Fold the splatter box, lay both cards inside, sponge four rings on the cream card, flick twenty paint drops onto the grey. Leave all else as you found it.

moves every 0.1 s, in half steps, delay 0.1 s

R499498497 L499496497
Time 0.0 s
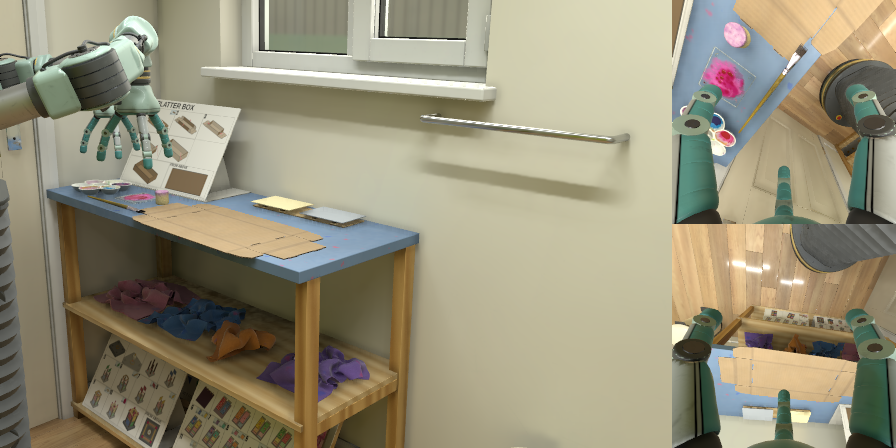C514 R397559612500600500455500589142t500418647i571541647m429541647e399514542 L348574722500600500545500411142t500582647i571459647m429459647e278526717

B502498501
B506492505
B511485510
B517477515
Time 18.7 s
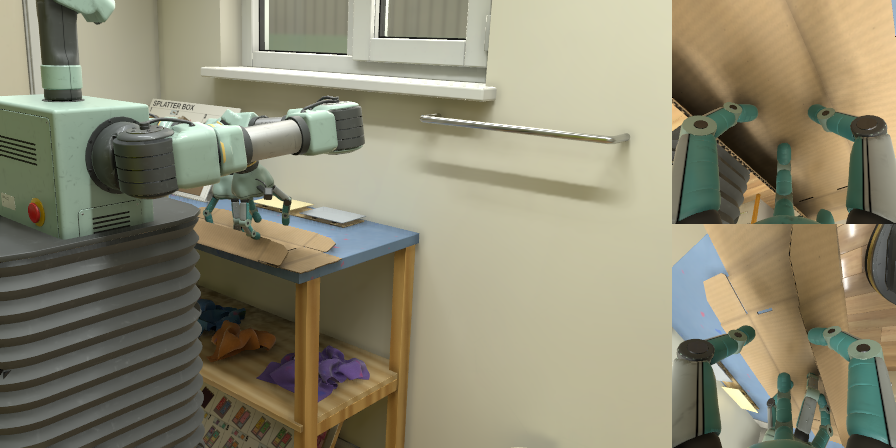C514 R461599631525593529403525504068t500455647i532518645m461523646e501536572 L439612658501600502565498576059t500539645i535479644m472484644e372555677

R447486438i496499501 Li500501502
R451486444i501502502
R466472461i505504502
R479458477i507505502
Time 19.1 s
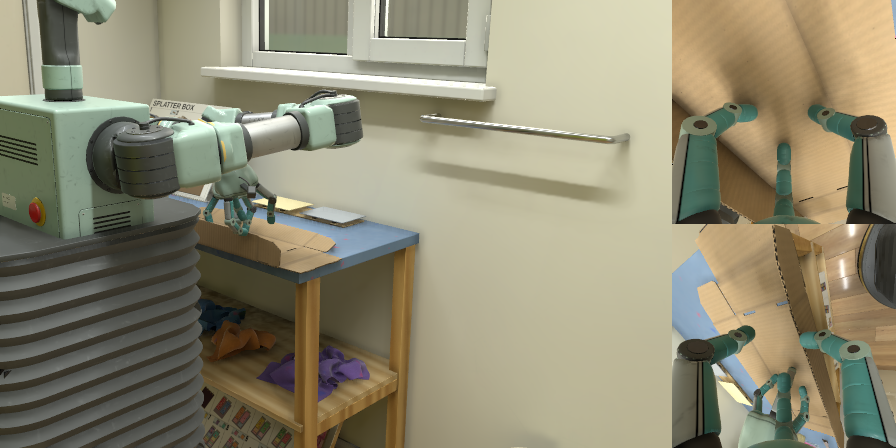C514 R453596622525592530403525504064t500455647i526514645m461523646e500533574 L439612658501600502565498576059t500539645i535479644m472484644e371555677

R491460490i510506501
Ri509505500
hold
Ri504502500
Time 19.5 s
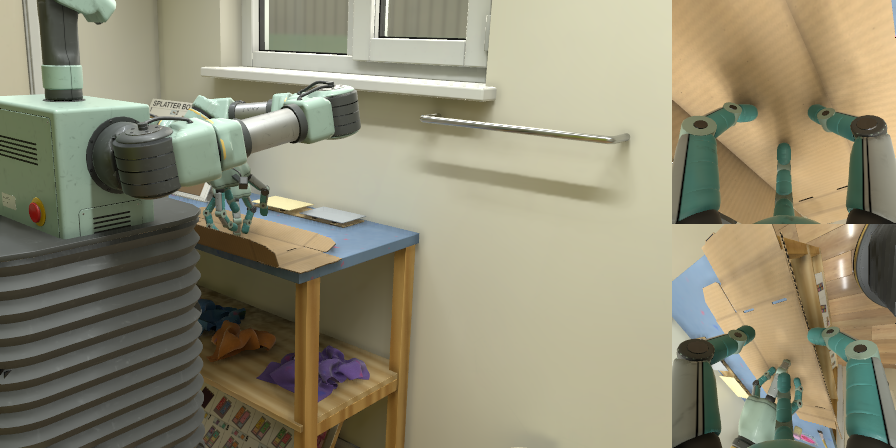C514 R450591619525592530403525504071t500455647i535520647m461523646e499529574 L439612658501600502565498576059t500539645i535479644m472484644e371555677

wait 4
R501500503
hold
hold
R501500503
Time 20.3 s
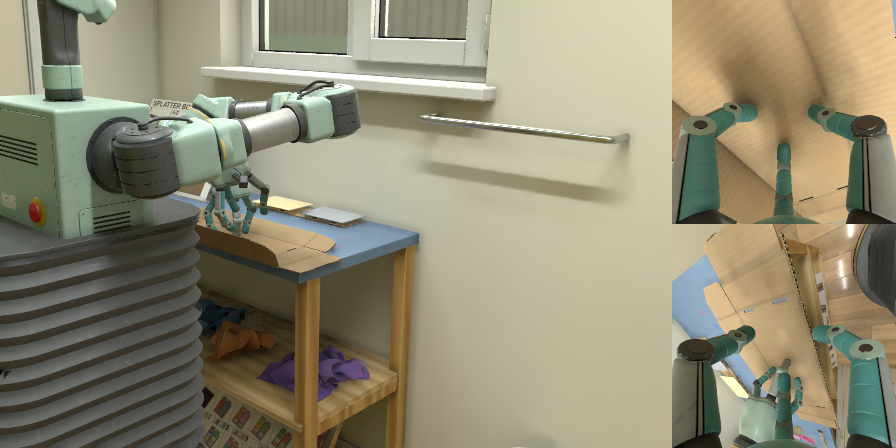C514 R451590619525592530403525504074t500455647i539522647m461523646e499529574 L439612658501600502565498576059t500539645i535479644m472484644e371555677

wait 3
R514490514 L494520498m493496502
R528480528499498502500 L496498499497498501500t500503501i501501502
R543480545495494507500 L498482499497494501500t500504501i502500502m491495502
R550486552490488513500 L500468500497490501500
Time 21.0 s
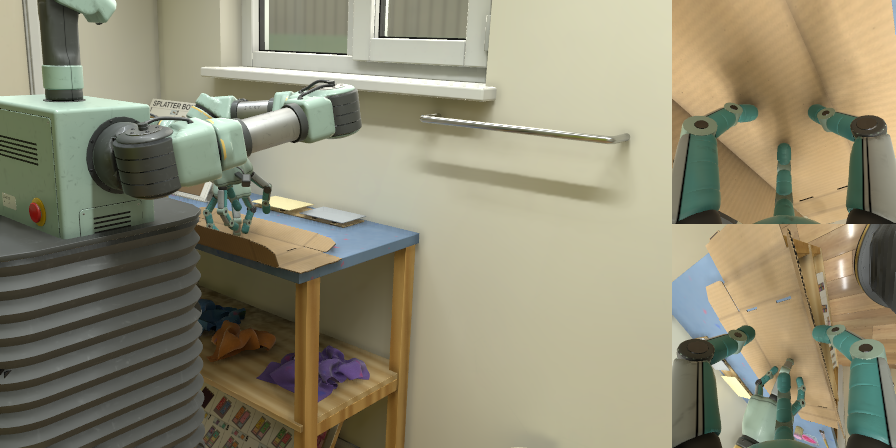C514 R453590622525592530403525504074t500455647i539522647m461523646e500528573 L439612658500600501565499576060t500539646i535479645m470483644e371554677

R555500558486484520500 L500468496498482499500i502499501m494497501
R555512558482480525500 L495476491500472500500m498499501
R556520561480478529500 L494490489500462500500
R557522563478476530500 L493496491500456500500
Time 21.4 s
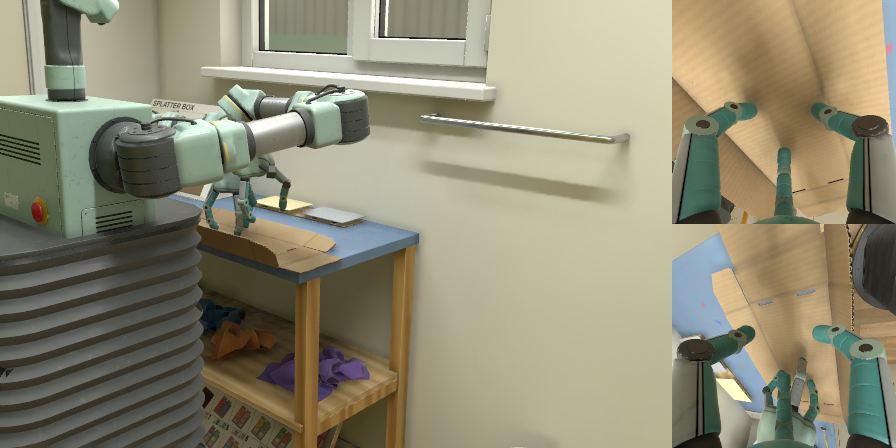C514 R461589631514596524401516495074t500455647i539522647m461523646e503531569 L439608658500600500558500582070t500543646i537478646m463479646e371552677

R559522564478476530500 L493498491500454500500e499524497
R558522566478476530500 L492498493500454500500
R555522562478478530500 L491498490500454500500
R554520560478478528500 L493498491500456500500
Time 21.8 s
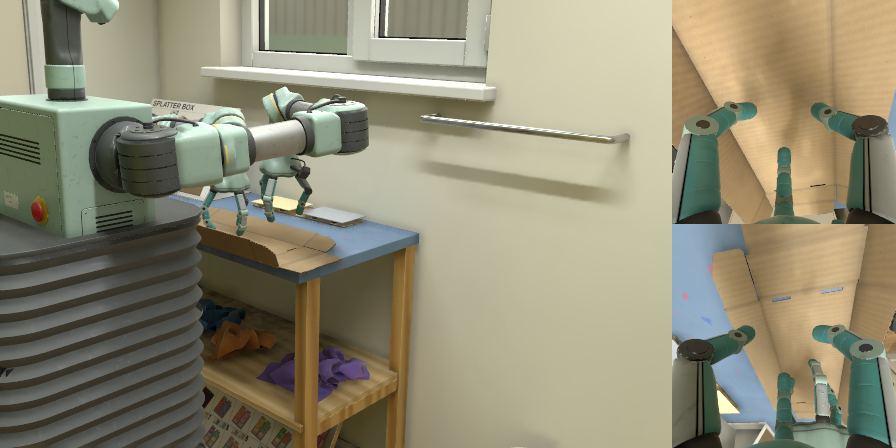C514 R470593642494599510402497480074t500455647i539522647m461523646e502536571 L438608656500600500535500594070t500543646i537478647m463479647e371555677

R548516553482480525500 L495498491500460500500
R540512546486484520500 L494498493500464500500
R536508540489486517500 L494498493500468500500
R528518532490488515500 L495498491500468500500
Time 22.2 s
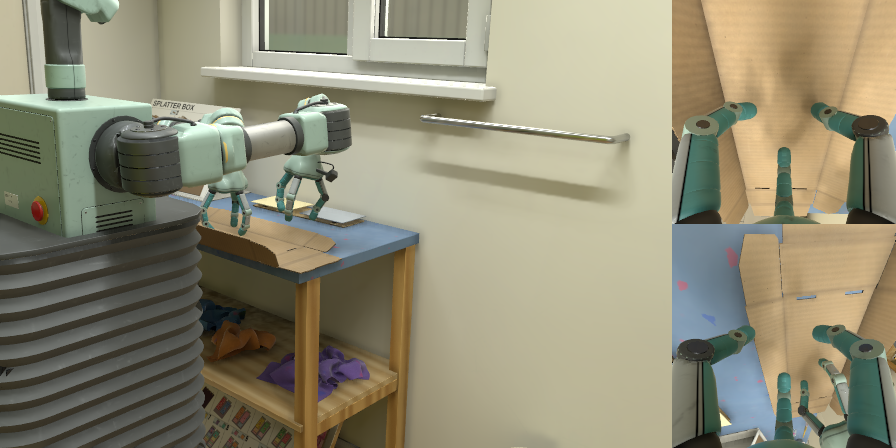C514 R478597651479598497407479471074t500455647i539522647m461523646e494537582 L437608655500600500512500599070t500543646i537478647m463479647e371557677

R521538523493490512500 L495498491500462500500
R510554513494494509500 L493498491500458500500
R502560501 L493498491500454500500
R496548494 L493498491500456500500
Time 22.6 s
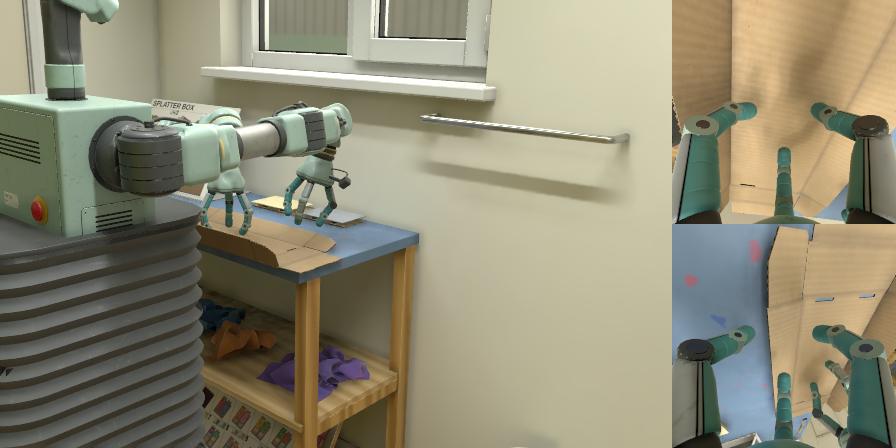C514 R482602656471595490411469467074t500455647i539522647m461523646e481542593 L436608654500600500491500600070t500543646i537478647m463479647e370559676

R497530490 L494500489500462500500
L495508491500472500500
L498524495500482500500
L499538497
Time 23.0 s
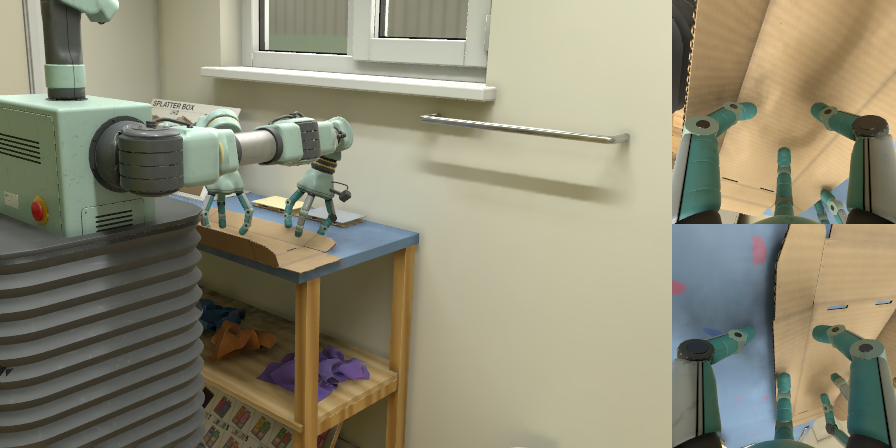C514 R482609656470595489411469467074t500455647i539522647m461523646e480546594 L435608653500600500469500595070t500543646i537478647m463479647e370562676

L501546498
L501538498
hold
L498536499m499499501
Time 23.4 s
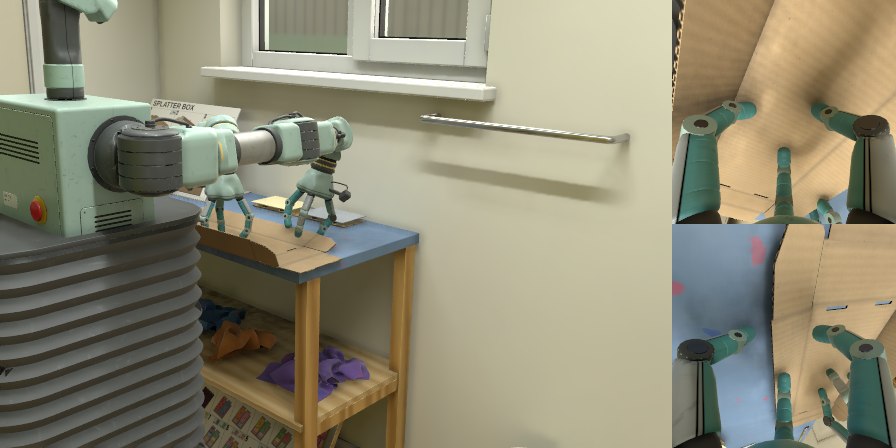C514 R481608656471595489411469467074t500455647i539522647m461523646e480546594 L435612653501600500465500594070t500543646i538479645m463479646e369564676

L498536499
Li498499502
Lt500500501
Li498499503
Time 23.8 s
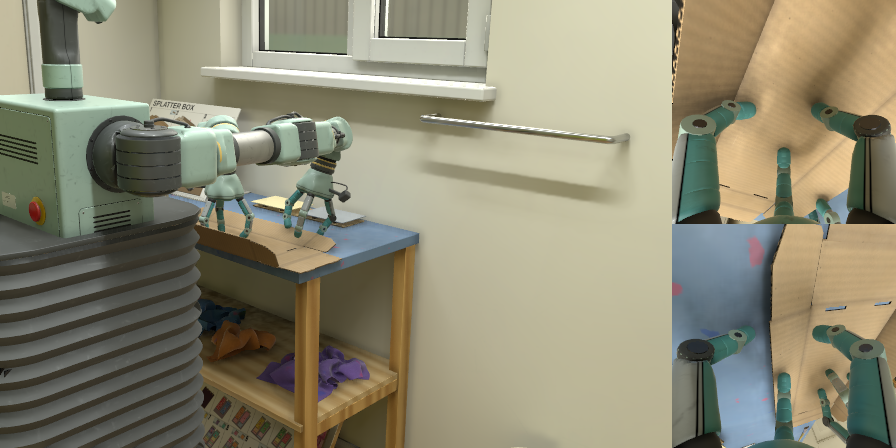C514 R481609655471595489411469467074t500455647i539522647m461523646e479546594 L435612653501600500464500593070t500543646i539479645m464479646e370565676

Li497499503m498499502
R499498497
Lt500500501i497499503
R501498496
Lt500500502
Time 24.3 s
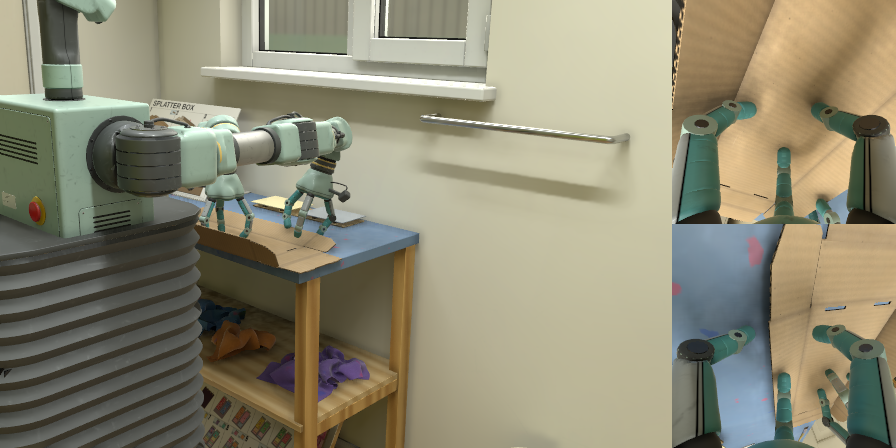C514 R481608655471595489411469467074t500455647i539522647m461523646e480546594 L435612653500600500465501593070t500543646i538479646m463479646e370564676

Li497498503m497499502
Lm497498502
Lt500500501i496498502
R499500497
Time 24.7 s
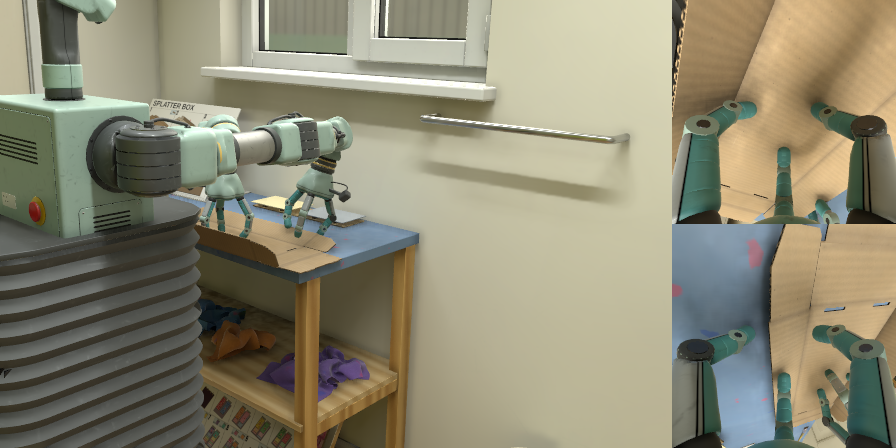C514 R481608655471595489411469467074t500455647i539522647m461523646e480546594 L435611653500600500465500594070t500543647i538479647m464479647e370564676

R491502490
R484502481
R479494472 Lt500501500m496498502
R477482472
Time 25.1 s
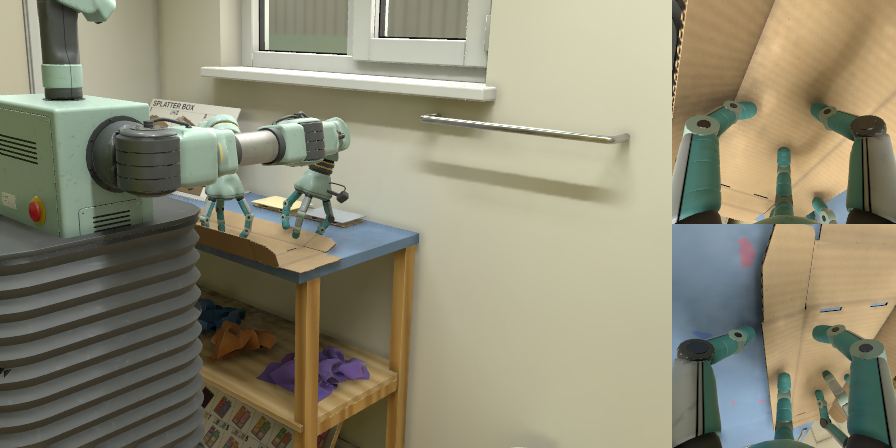C514 R480609653471595489411469467074t500455647i539522647m461523646e483546592 L435611653500600500465500594070t500543647i538479647m463479647e370564676

R479464472
R480452475
R474448468t500503500
R469452460 Li495498501
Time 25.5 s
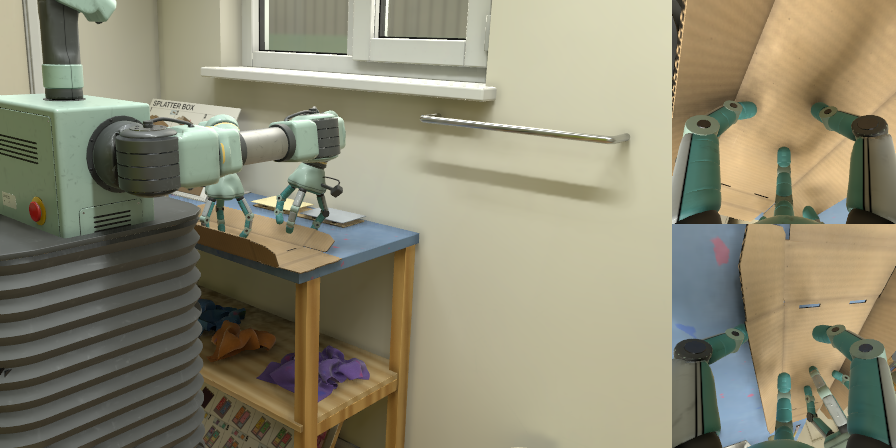C514 R476603649471595490411469466077t500451647i539522647m461523646e490543586 L435611653500600499465501594070t500543647i538479647m464479647e370564676

R463462453t500506500 Lm495497501
R458474447t500508499 Lt500501500i495497501
R455492444t500510499
R455508444t500511499 L499538497502500501500
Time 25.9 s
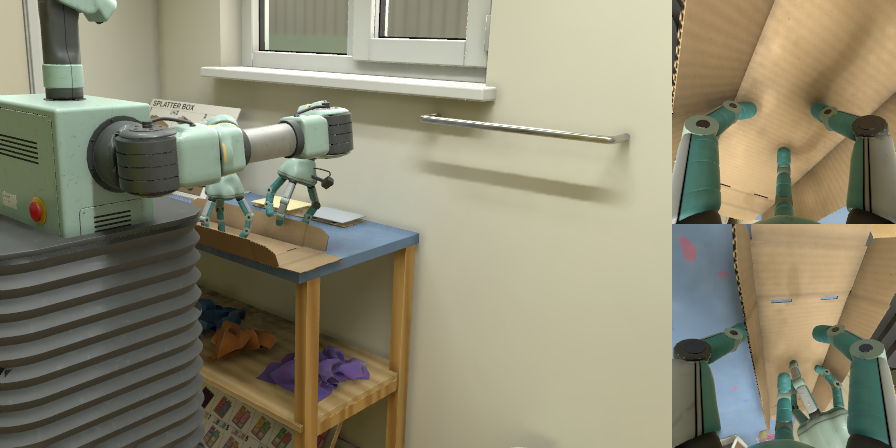C514 R471598642471595490411470466078t500449647i539522647m461523646e496539579 L435612653500600499465501594070t500543646i538479646m463479646e370564676

R458520449t500511499
R466526456t500511499 Lm495497502
R475520471t500512498
Lt500501501i494497502
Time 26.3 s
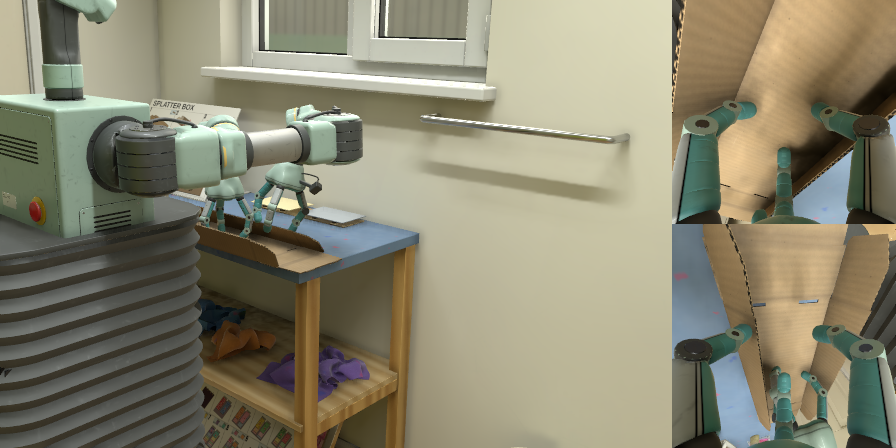C514 R465600635472596491411470466076t500452647i539522647m461523646e501541574 L435612653500600499465501594070t500543646i538479646m463479646e370564676

R491508490t500512498 Lm494497502
R496504494
R506496507t500512499
R518484524t500512499
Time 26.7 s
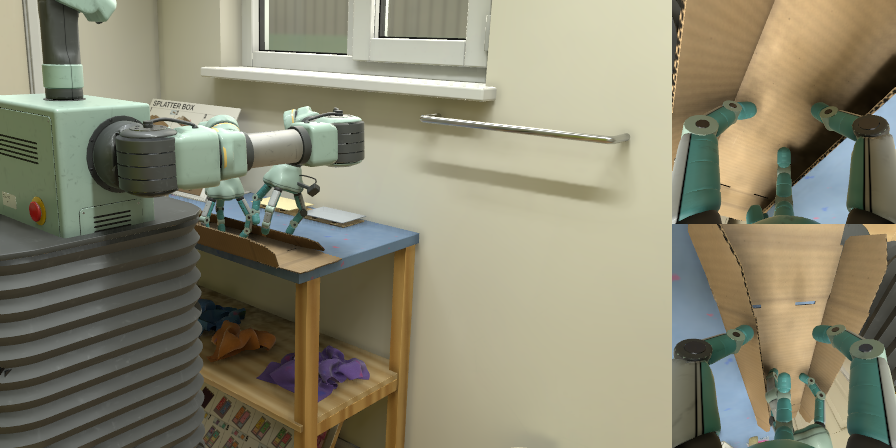C514 R464601634472596491411471466075t500454646i539522647m461523646e502542573 L435612653500600499465501594070t500543646i538479646m463479646e370564676

R536482546
R548484559 Lm494496502
R551488563t500503500 Li494496502
R548488558t500500501 Lm493496502
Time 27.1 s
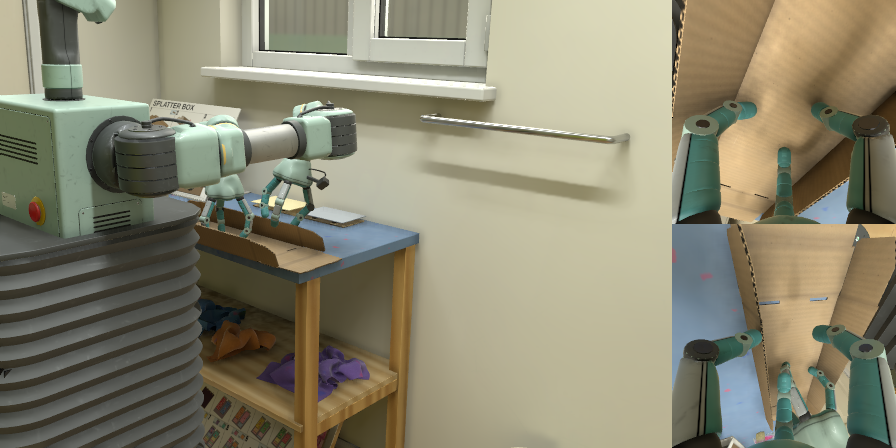C514 R470598641471595490411469467068t500464645i539522647m461523646e498539577 L435612653500600499465501594070t500543646i538479646m463479646e370564676

R533472541t500497501 Li493496502
R520458525t500496500
R509460510t500493500 Lt500501501m493496502
hold
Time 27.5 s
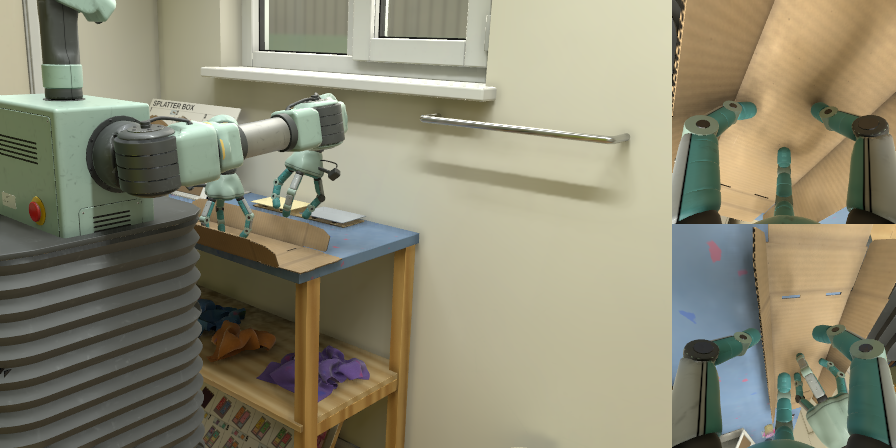C514 R475593648471595489411469467070t500460646i539522647m461523646e492536584 L435612653500600499465501594070t500543646i538479646m463479646e370564676

hold
R502498501t500498501 Lm493495502
hold
Rt500499500
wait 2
R502500501
Lm492495503
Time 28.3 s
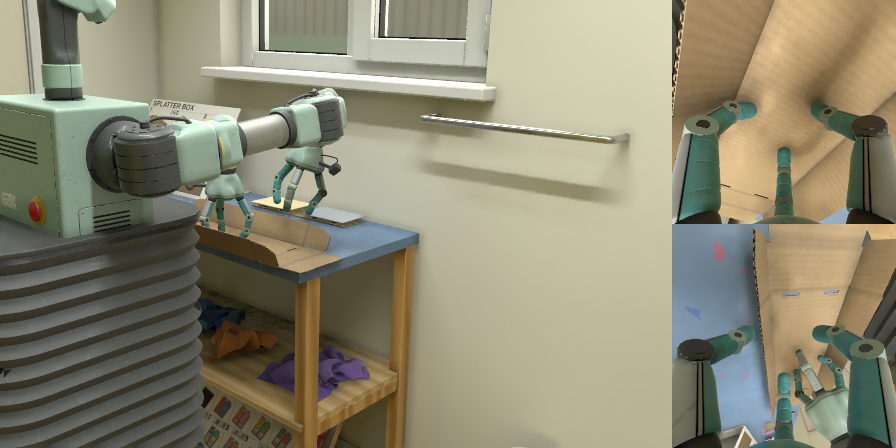C514 R475591648471595489411469467074t500455646i539522647m461523646e491534584 L435612653500600499465501594070t500543647i538479646m463479646e370564676

hold
hold
R491490486 L499516497t500504501i495495502m490493502
R481482473499502497500 L499490497i495494502m489493502
R471478469498506493500 L501454496t500505500m489493501
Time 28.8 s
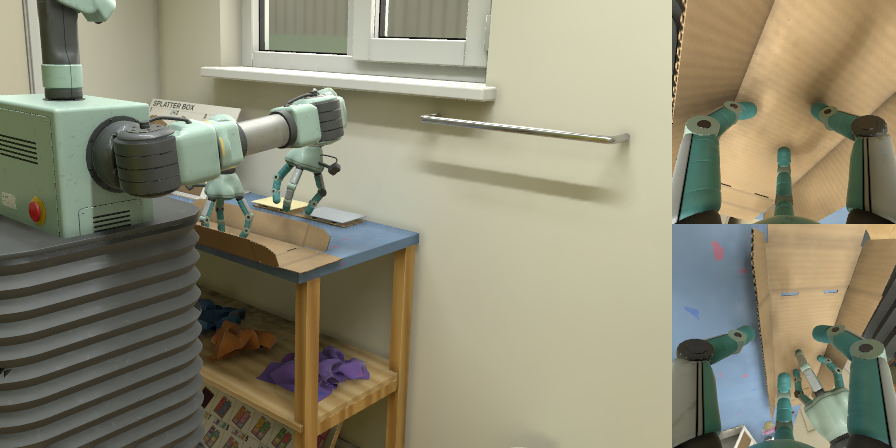C514 R475591647471595489411469467074t500455646i539522647m461523646e491534584 L435611653500600499465501594070t500544647i537478647m463479647e370564676

R463482473494510487500 L502420494t500502499i497495500
R457490483494516478500 L494392498501504498500t500499499i503502499m501501499
R453498494489520472500 L477394504500508496500i505504498m506504498
R452506503489524468500 L446424522497516490500i505504499m507505499
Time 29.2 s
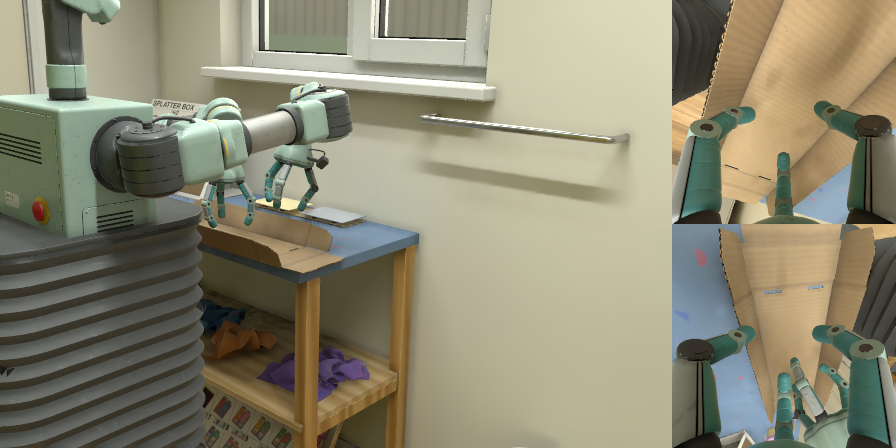C514 R470589644478597488407476474074t500455646i539522647m461523646e494531580 L435599653500600500466500594079t500546647i534474648m455473648e371557677

R452508507487526467500 L418460539493524484500t500499500m505503499
R452508507488528465500 L393486553490532481500
R452508507488528465500 L380498558489536479500
R453508505488526465500 L375500561490538477500
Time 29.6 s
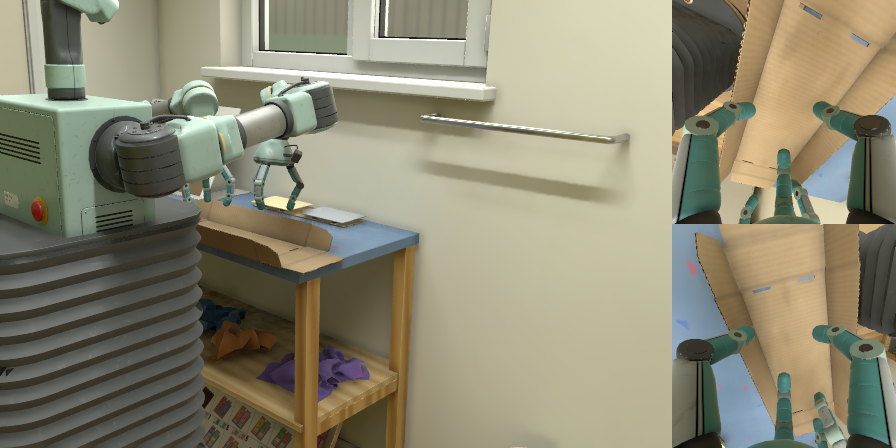C514 R462590645495598483401493489074t500455646i539522647m461523646e487528586 L422593660509600495479507598074t500545647i538477647m461477647e356553680

R454508503488526465500 L373500560488540476500
R456508502488526465500 L376498559488540476500
R455508504488528465500 L381498556490538477500
R457508505488528465500 L397496548493532480500
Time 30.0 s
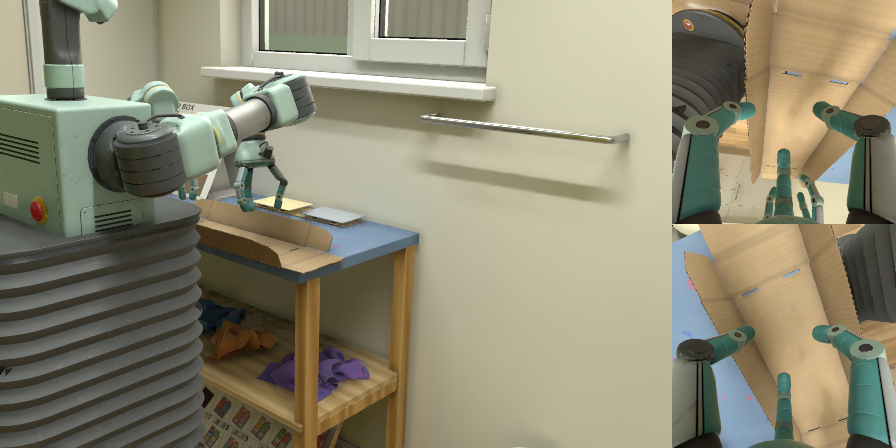C514 R455592646512596476401513504074t500455646i539522647m461523646e476526594 L401593670520597485503515599074t500545647i538477647m461477647e325555678

R457508505487526467500 L421496538494524483500
R464506503489522472500 L453496522495516490500
R474504501494516478500 L477498508
R484502498497510486500
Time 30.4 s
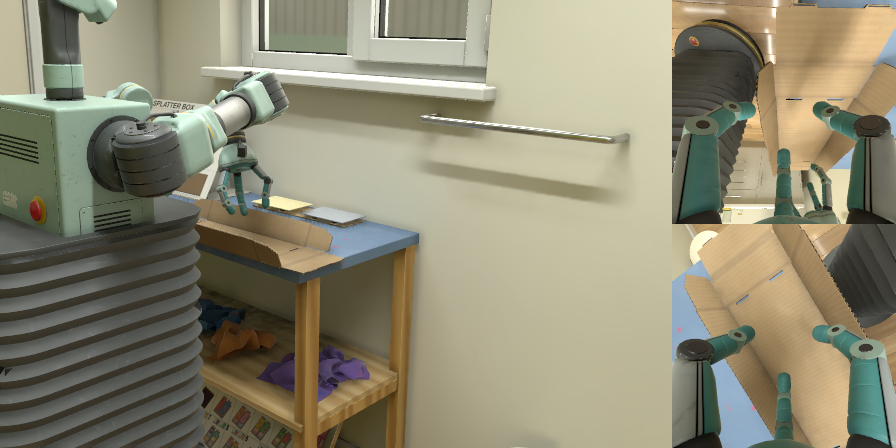C514 R448593647524591466407531517074t500455646i539522647m461523646e462526602 L389593676527594478518517597074t500545647i538477647m461477647e307554672

R493500497
hold
hold
hold
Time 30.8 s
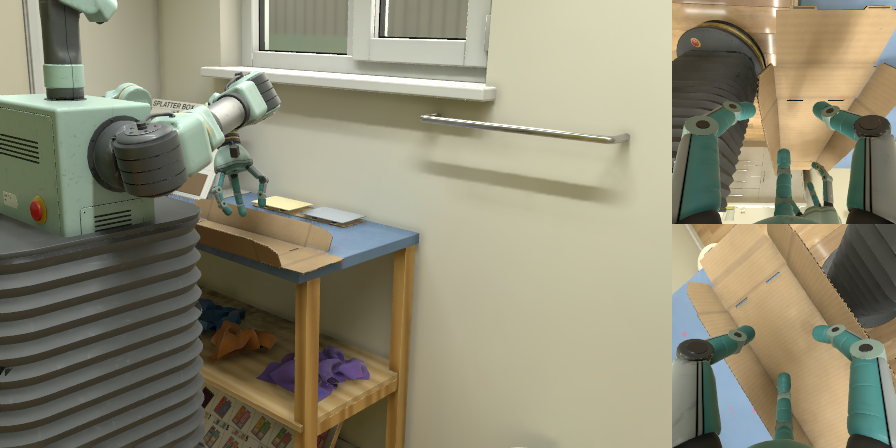C514 R447594647528589465409536520074t500455646i539522647m461523646e458526603 L389593676527594478519517597074t500545647i538477647m461477647e307553672

hold
R500498496
R500498494
R499498491
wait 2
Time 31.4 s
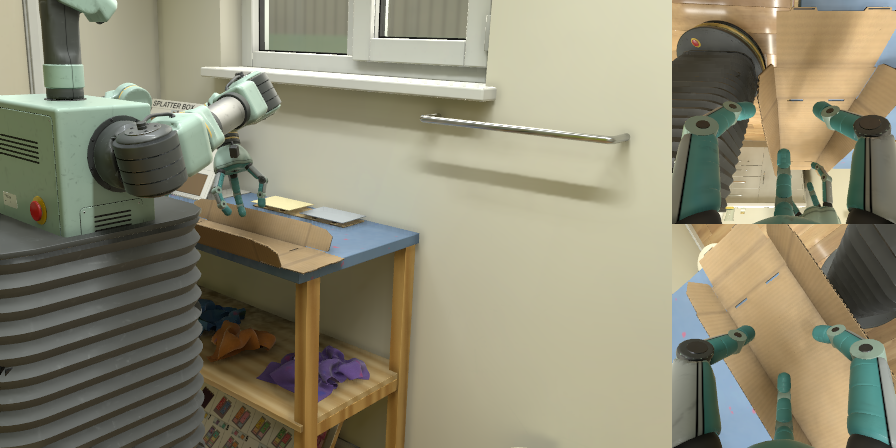C514 R447594646527589465409536519074t500455646i539522647m461523646e458526603 L388593676526594478519517597074t500545647i538477647m461477647e307553672

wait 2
Rt500497501i503502500m497502501
Rt500480501i517510500m482510501
Rt500458495i538522495m464520496
Rt500446484i545527487m453527485
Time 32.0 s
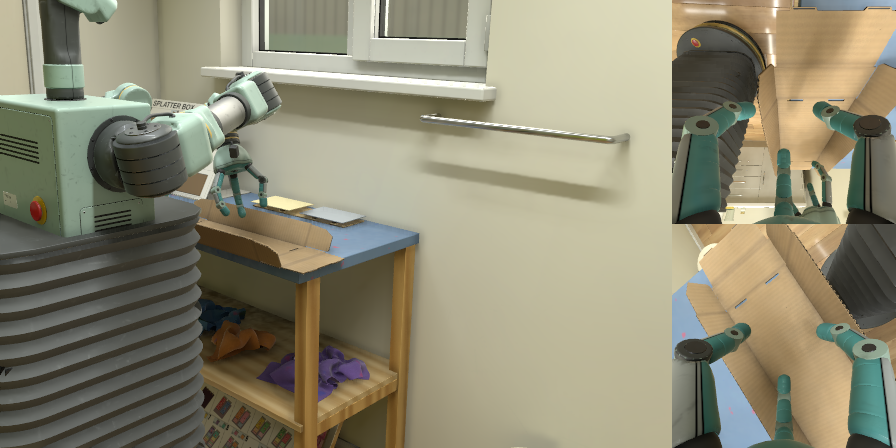C514 R447594646527589465409536519095t500444648i548527648m452528648e458526603 L388593676527594478519517597074t500545647i538477647m461477647e307553672

Rt500457481i540523482m459524481
Rt500475485i525514484
Rt500490492
Rt500492494
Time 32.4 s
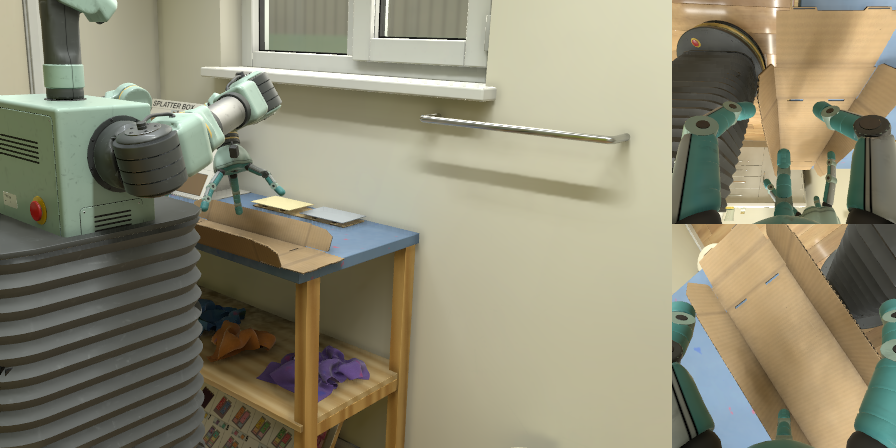C514 R447594646527589465409536519142t500398634i593553631m406554631e458526603 L388593676526594478519517597074t500545647i538477647m461477647e307553672

Rt500497496
Rt500499497
Rt500499498
R503510497
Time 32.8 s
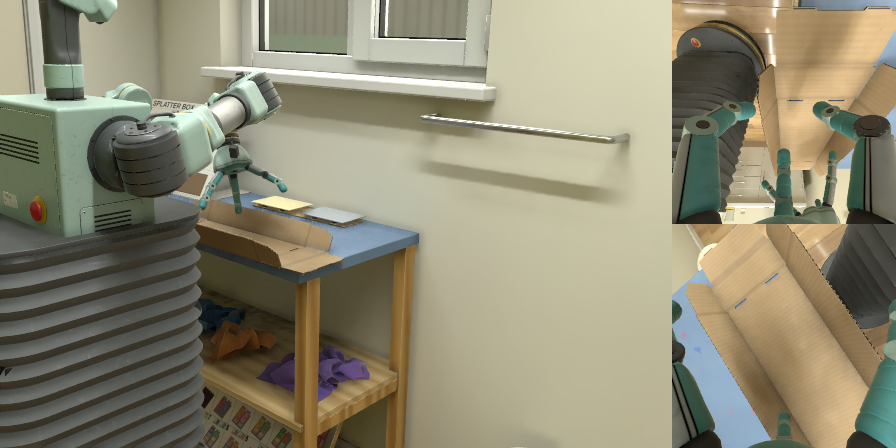C514 R447594646527589465409536519142t500392628i596555629m405555629e458526603 L388593676526594478519517597074t500545647i538477647m461477647e307553672

R508526497499500502500
R510544497
R508552497
R501554496500498500500
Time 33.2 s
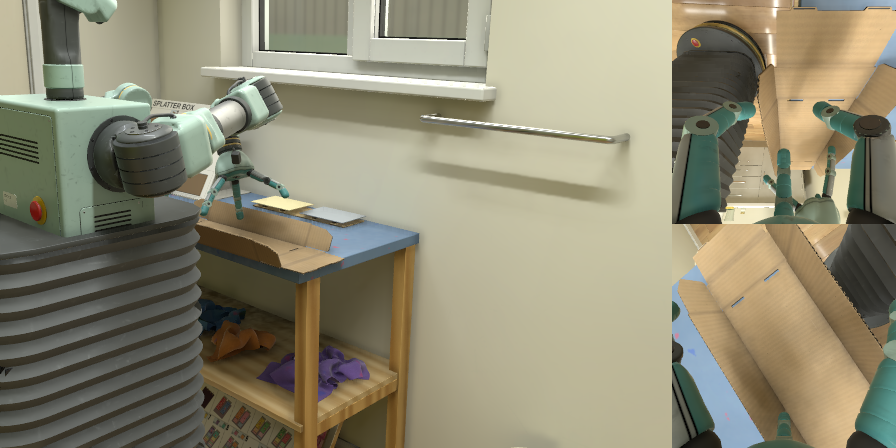C514 R448599646527589464408535519142t500392627i596555629m405555629e459528603 L388593676527594478519517597074t500545647i538477647m461477647e307553672

R500552496
R503538497500492500500
R513522501502486501500e504522501
R524516505497472501500e502518501
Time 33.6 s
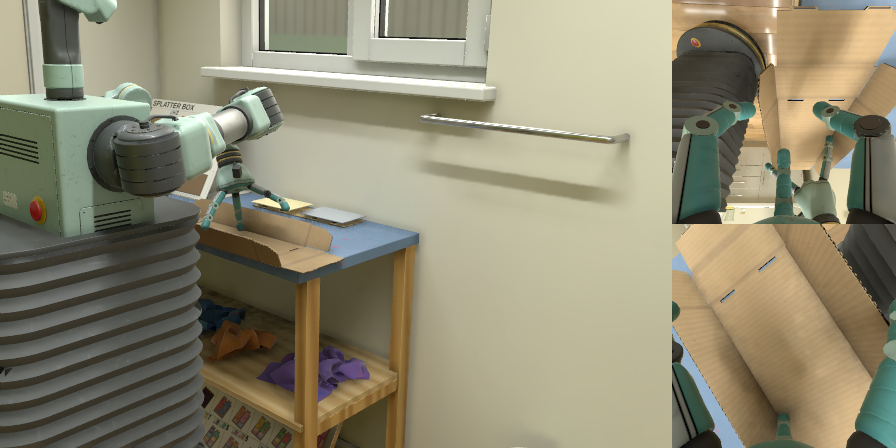C514 R448605647528590467408535518142t500392627i596555629m404555629e460534604 L388593675527594478519517597074t500545647i538477647m461477647e307553672

R534514511495462502500
R538510513493456502500i499500500
R539508511493456502500
R535512505494464509500i497498503m502502500
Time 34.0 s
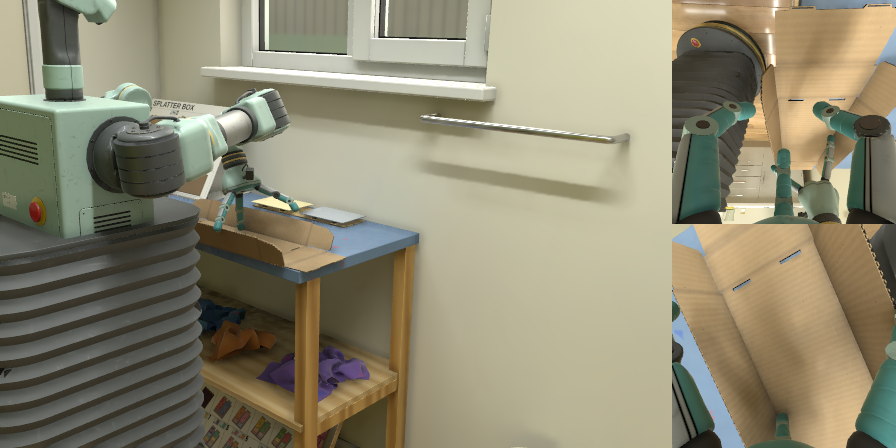C514 R453606649531591474405532500142t500392627i597557627m403554628e463534603 L388593676527594478519517597074t500545647i538477647m461477647e307554672

R526520499496478520500i498498502m503503500 L501496498
R516524493496490526500
R510524491495498528500m504503501
R503520488495504519500m504503501
